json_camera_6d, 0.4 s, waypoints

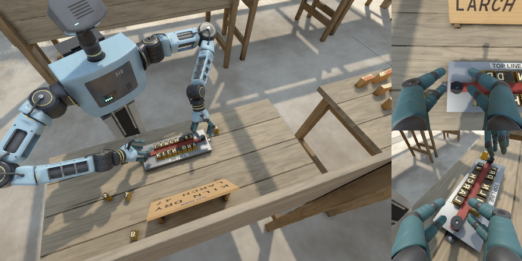R -244 87 941, 53 -16 83, 75 55 -37, 39, tips 19 -28 131, 19 28 131, -19 28 131, -19 -28 131. L 40 20 980, 18 89 41, -95 27 -16, 39, tips 19 28 131, 19 -28 131, -19 -28 131, -19 28 131. Base. Camera 1791, -1 -55 -84
{"right": {"position": [-0.244, 0.087, 0.941], "rotation": [0.400, -0.821, -0.408, 0.749, 0.549, -0.370], "gripper": 0.039, "thumb": [0.019, -0.028, 0.131], "index": [0.019, 0.028, 0.131], "middle": [-0.019, 0.028, 0.131], "ring": [-0.019, -0.028, 0.131]}, "left": {"position": [0.040, 0.020, 0.980], "rotation": [0.258, 0.362, -0.896, -0.949, 0.268, -0.165], "gripper": 0.039, "thumb": [0.019, 0.028, 0.131], "index": [0.019, -0.028, 0.131], "middle": [-0.019, -0.028, 0.131], "ring": [-0.019, 0.028, 0.131]}, "base": [0.000, 0.000, 0.000]}

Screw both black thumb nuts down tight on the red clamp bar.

{"right": {"position": [-0.244, 0.084, 0.936], "rotation": [0.398, -0.821, -0.410, 0.750, 0.549, -0.370], "gripper": 0.042, "thumb": [0.019, -0.028, 0.131], "index": [0.019, 0.029, 0.131], "middle": [-0.019, 0.029, 0.131], "ring": [-0.019, -0.029, 0.131]}, "left": {"position": [0.041, 0.017, 0.974], "rotation": [0.257, 0.366, -0.895, -0.949, 0.269, -0.162], "gripper": 0.041, "thumb": [0.019, 0.029, 0.131], "index": [0.019, -0.029, 0.131], "middle": [-0.019, -0.029, 0.131], "ring": [-0.019, 0.028, 0.131]}, "base": [0.000, 0.000, 0.000]}
